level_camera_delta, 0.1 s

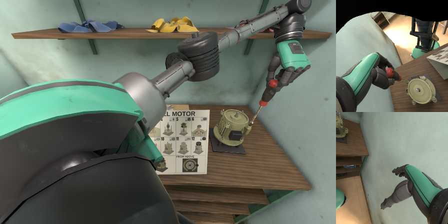R 420 100 -261, 0 100 0, 76 0 66, 96, tips 15 -12 123, 21 106 124, 4 106 125, -13 107 122, -28 104 102. L 347 198 372, -2 100 8, -7 -8 99, 12, tips 3 -28 123, 16 -65 126, 7 -45 63, -10 -43 56, -22 -42 51. Base. Head 57 39. Camera 581, 0 63 77, 100 1 0

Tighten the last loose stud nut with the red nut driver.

R500500500 L500502501501503501488t512460483i508542478m500500500r500500500l500500500 B500500500 E500500
